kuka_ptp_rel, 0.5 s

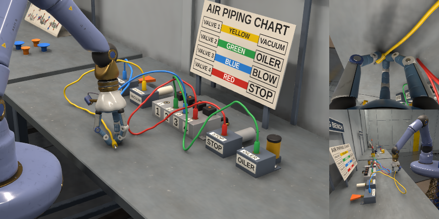R joints -70 36 -32 113 10 41 22, 381 241 15, 7 -22 -97, 98 22 2, 7, tips 0 -15 146, 7 8 144, -4 8 143. Torso joints 529. Base. Camera 273 -1147 714, 17 90 -40, 98 -18 1

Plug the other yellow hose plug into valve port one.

PTP_REL {A1 -0.77, A2 -1.89, A3 -0.88, A4 -0.17, A5 -1.05, A6 1.95, A7 0.51}
GRIP(30.2)
SET_thumb({thumb_x 0.0, thumb_y -0.6, thumb_z 1.0})
SET_index({index_x 1.1, index_y 0.6, index_z 2.4})
SET_middle({middle_x -0.7, middle_y 0.8, middle_z 2.9})
